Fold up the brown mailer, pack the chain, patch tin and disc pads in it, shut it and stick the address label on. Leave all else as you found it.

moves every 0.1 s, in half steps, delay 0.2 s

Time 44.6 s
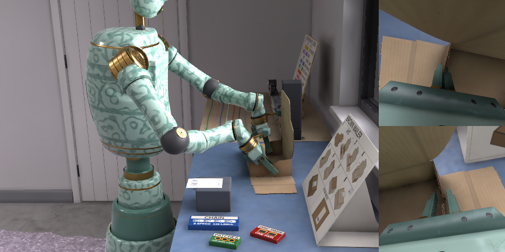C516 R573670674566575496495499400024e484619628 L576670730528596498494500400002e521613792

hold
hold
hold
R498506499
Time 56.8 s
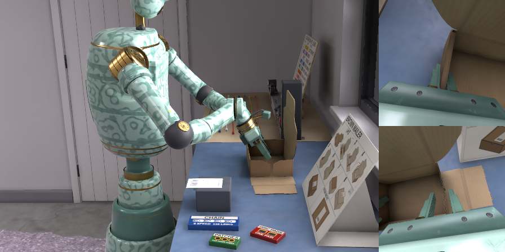C516 R564653674551586498497500400033e486613622 L575671729555583497496499400009e513621797

L469510504502498494500
R498498499502500501494 L471510505
R497496490509498511500 L482510504498500495500
R495494477517496523482 L492512504495500496500
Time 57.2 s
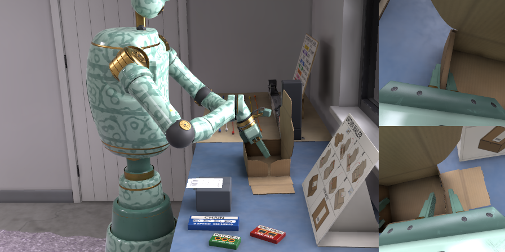C516 R564653674550587498497500400033e487612622 L571671730556583498497500400009e510623798

R492492463527492537500 L497512503495500496500
R488488449537490547492 L497510503493500496500e499498515
R487488440539490547500 L497510503493500496500
R489492435534492541500 L497510503493500496500
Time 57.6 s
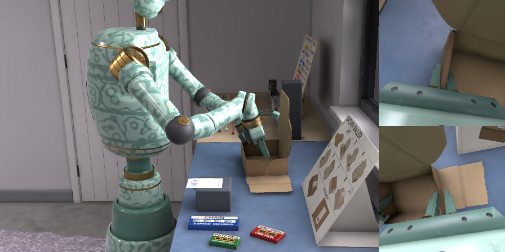C516 R562651666526595517499518402003e488606617 L570671730556583495497496400009e510623800

R491500421526494528500 L497510503491500497500
R491512408519496517500 L497510503489500496500
R493524403509498510500 L497510503491500495500
R494534407503500503500 L497512501495500496500
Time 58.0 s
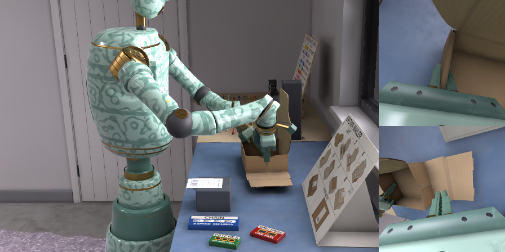C516 R560651649503592538497538408003e487601613 L570671730556582490498489401009e510622803

R496548431502500501500 L497512501497500497500
R498560457
R501560485
R500550506
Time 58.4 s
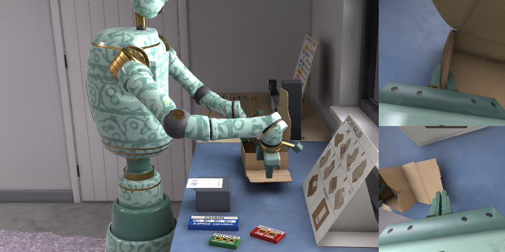C516 R559661634501591541497541409003e487602613 L570671730555582488497487401009e510622804

R500520523
R501490534496500499500
R503462535496500501500
R503446541498500499500
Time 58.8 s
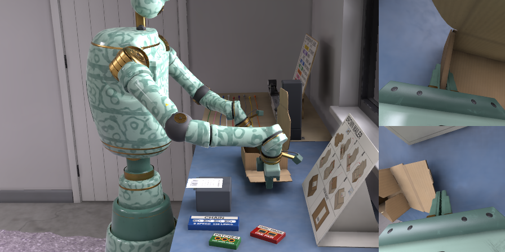C516 R559666636502592539497539408001e487604615 L570671731555583488497488401009e510622804

R503446547503500499500 L499510496496500494500
R500452549508500501500 L499510496496500494500
R501458553513498500500 L499510497500500494500
R503460558515498499500 L499510497502500494500
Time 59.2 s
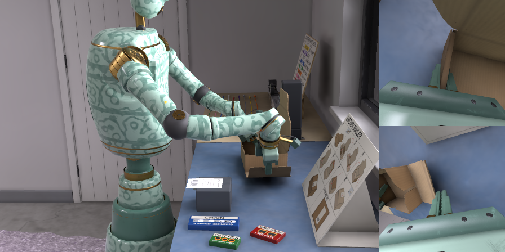C516 R559655645502592540496540408003e487602613 L570671731555583490498489401009e510622803

R504466563517500500500 L501510498502500494500
R503472565516500501500 L501510498503500492500
R503480566513498500500 L501510498503500492500
R503488566506500500530 L501510498503500492500
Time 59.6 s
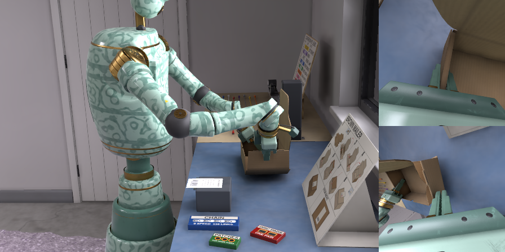C516 R560647657502587550497550413003e488601614 L570671731555583493498494400009e510623801

R503504565500500500500 L501510498504500493500
R504518561494500500540 L501510498504500493500
R503534552487500500530 L501510498504500493500
R503542541483500500521 L501510498504498493500
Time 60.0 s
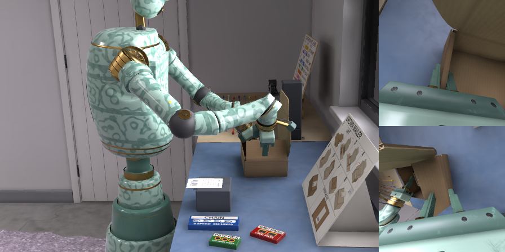C516 R560648671502586550497550414047e492604619 L570671730555583497497498400009e510623799

R505544535482500496500 L500510500502498494500
R507542528480502491494
R511538518478502484500e499524523
R512536508474502478492
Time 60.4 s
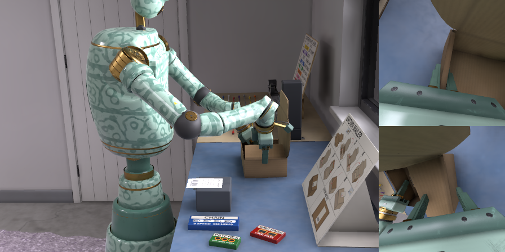C516 R561656679505592538498538408064e495607625 L570671730555583498496500400009e510623799

R512530502472504476500
R513532500474504476492
R514528496477506475500
R514530496477506473489
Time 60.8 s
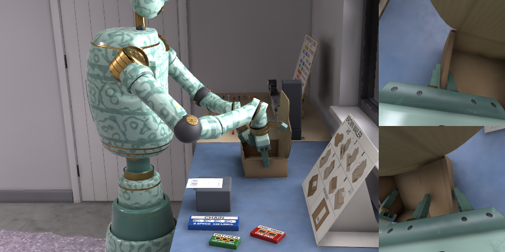C516 R564662679522596518500519402049e493611627 L570671731555583498497500400009e510623799

R513530492480506472500
R515528494484506471492
R514526490489504471500 L501510496
R513520492492502474480
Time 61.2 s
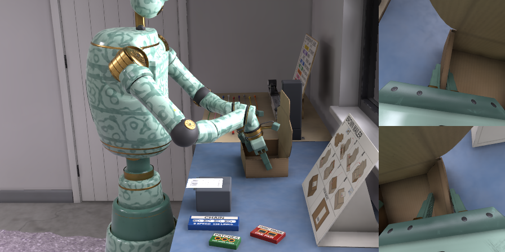C516 R566667677542591501498502400032e490615628 L570671731555583499498500400009e510623798

R510512489496502482500
R508510490498504489490
R508510488496504492490
R509510486494504494490
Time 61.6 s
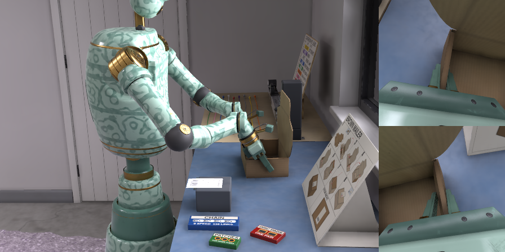C516 R568668676554584499497501400019e486617627 L570671731555583499498500400009e510623798

R508510488494504494491
R507512492495502496493
R506522496
R505532498
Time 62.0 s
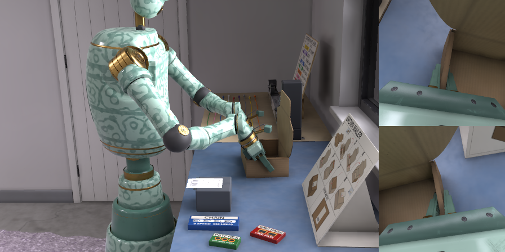C516 R568668675558582498497499400009e485617626 L570671731555583499498500400009e510623798

R503532497497504501500
R503530497497504501497
R503526497497504501497
R501524496499504504510
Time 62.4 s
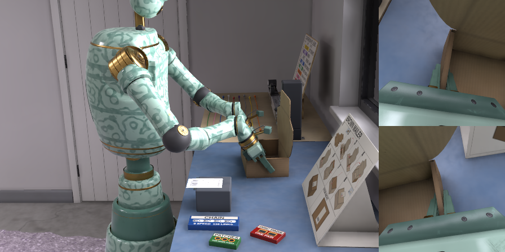C516 R568669675558581498498499400010e484618626 L570671731555583499498500400009e510623798

R501530496499504502508
R506528496500502500500
R504528495
hold
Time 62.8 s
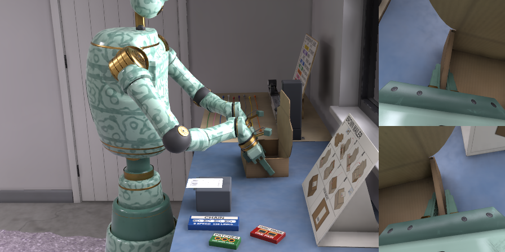C516 R568671675557582498497499400018e484618627 L570671731555583499498500400009e510623798

hold
hold
R506522494499502496515
R504518495
R496498494501502498500
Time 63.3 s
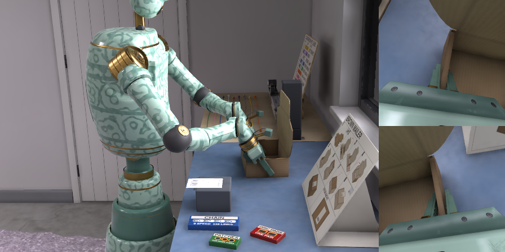C516 R568671675556583498497499400018e485618627 L570671731555583499498500400009e510623798

R486472493500502500500
R479438495499500502500e497480472
R474418491501496504495
R486416480499488502500
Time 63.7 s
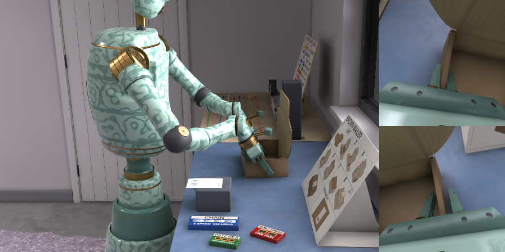C516 R566667674554584498497500400033e484616624 L570671730555583498497500400009e510623798

R501420466501480496484
R521424450503468491500
R538430439503460486491
R551436433503454484500
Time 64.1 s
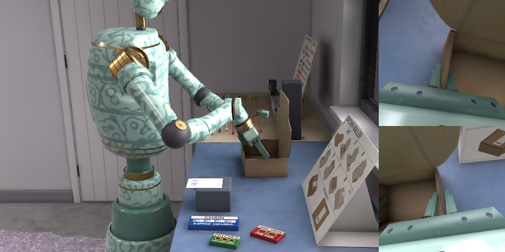C516 R564650669555583505508501400017e482607614 L570671730555583498496500400009e510623798

R558440435504452482500
R571454455506450483500
R581472475505450485500
R573486491504460489500
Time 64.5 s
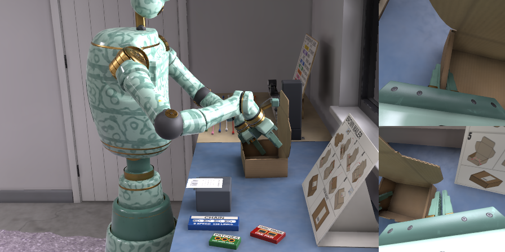C516 R575636656559576527542500409005e481598606 L570671730555583498496500400009e510623799

R554494504504472493504
R528498524503474497504
R511500542501472498500
R504500550498472499500
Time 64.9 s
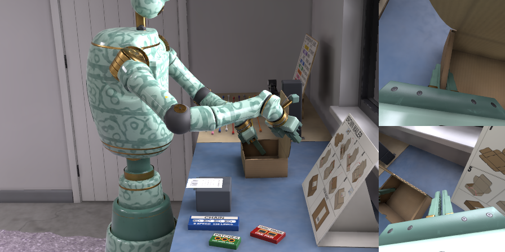C516 R589634655553571546565500424008e490597613 L570671730555583498496500400009e510623799

R499500546500474500500
R486502529501482498500
R469502510503494499503
R445504500505504498503
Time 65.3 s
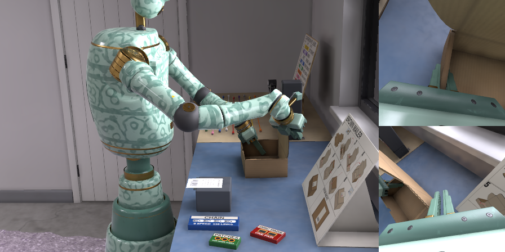C516 R589634665543571556579500439008e494598617 L570671730555583498496500400009e510623798

R430508501509508492497
R428512507513518487500
R435514516516530484500
R451512532520540479500e414548492
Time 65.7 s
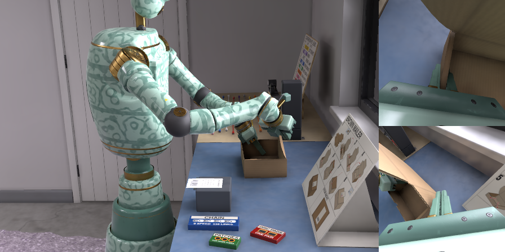C516 R577635666549566557577499436002e480602608 L570671730556583497495500400009e510623799

R469504547522544474500e423586533
R493494551522540474500
R514490551516532478500
R534492550510524484500
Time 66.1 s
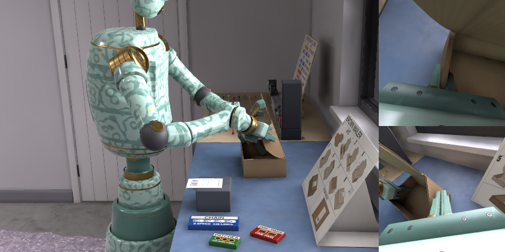C516 R568636672574548546554498416001e464617612 L570671730556583496496498400009e510623800

R544494545508518488500
R551498537505518491500
R555502532502520494500
R559508527501522498500
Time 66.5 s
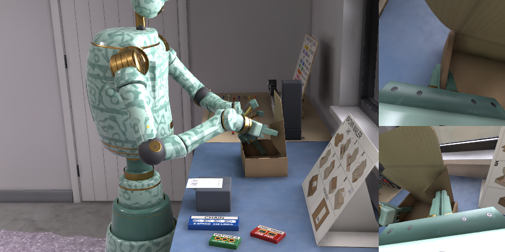C516 R575634682586536536539499408002e466630631 L570671730555583498497499400009e510623799

R559514518500522500500
R560520510500516500500
R556520502
R536516500
